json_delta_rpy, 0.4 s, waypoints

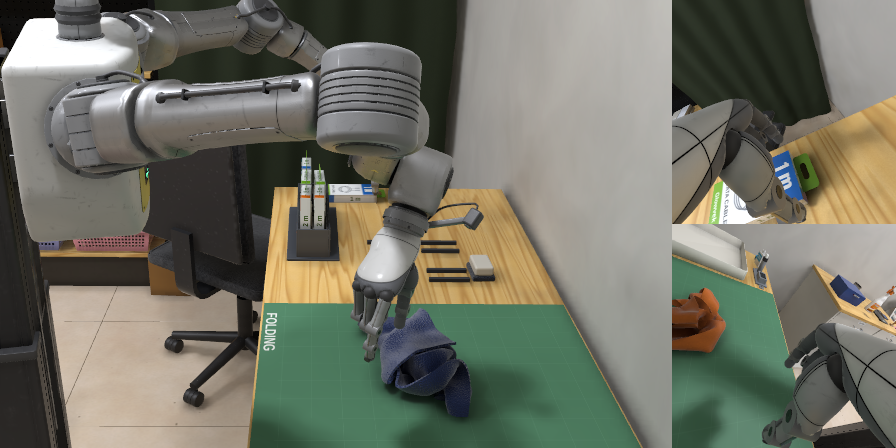R 446 -338 1014, -1 0 -100, -72 -70 1, 53, tips 11 4 134, 16 99 135, 7 47 80, -11 44 71. L 690 566 864, 17 -1 -98, -13 -99 -1, 55, tips 11 -2 134, 16 -100 136, 7 -47 80, -11 -43 71. Base. Camera 143 -1241 1636, 22 88 -43, 97 -23 2

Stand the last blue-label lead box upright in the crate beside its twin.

{"right": {"position": {"x": -0.1, "y": 0.2, "z": 0.1}, "rotation": {"roll": 0.1, "pitch": 0.0, "yaw": 0.0}, "thumb": {"thumb_x": -0.2, "thumb_y": 0.0, "thumb_z": 0.0}, "index": {"index_x": 0.0, "index_y": -0.6, "index_z": 0.0}, "middle": {"middle_x": 0.0, "middle_y": 0.2, "middle_z": 0.2}, "ring": {"ring_x": 0.0, "ring_y": 0.0, "ring_z": 0.1}}, "left": {"position": {"x": 0.3, "y": 0.4, "z": -4.3}, "grip": 0.52, "thumb": {"thumb_x": 0.0, "thumb_y": -2.0, "thumb_z": 0.0}, "index": {"index_x": 0.0, "index_y": 2.0, "index_z": 0.0}, "middle": {"middle_x": 0.0, "middle_y": 0.0, "middle_z": -0.3}, "ring": {"ring_x": 0.0, "ring_y": 0.0, "ring_z": -0.1}}, "base": {"forward": -0.1, "left": 0.0, "turn_left": 0.0}}
